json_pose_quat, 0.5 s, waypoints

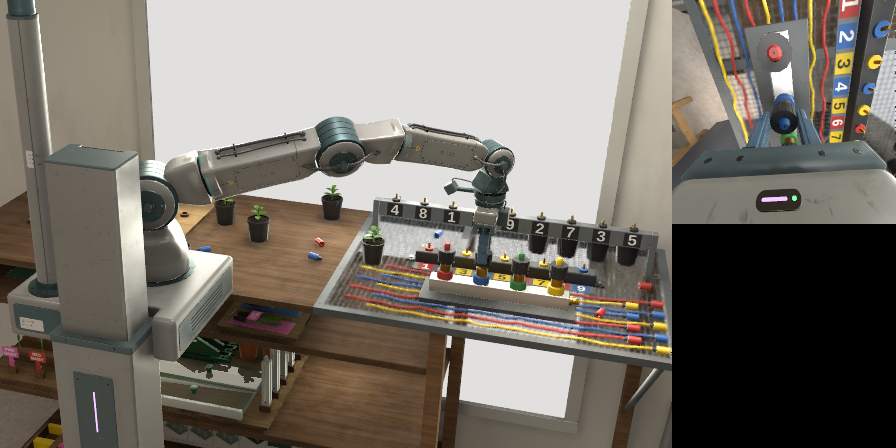R 393 -634 115, -1 0 -100, 100 -3 -1, 36. Base. Camera -1423 -759 962, 89 23 -40, 26 -97 3
{"arm": {"position": [0.393, -0.634, 0.115], "rotation": [0.003, -0.717, -0.697, 0.005], "gripper": 0.036}, "base": [0.000, 0.000, 0.000]}

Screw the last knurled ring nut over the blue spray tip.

{"arm": {"position": [0.396, -0.634, 0.112], "rotation": [0.004, -0.927, -0.375, 0.009], "gripper": 0.025}, "base": [0.000, 0.000, 0.001]}
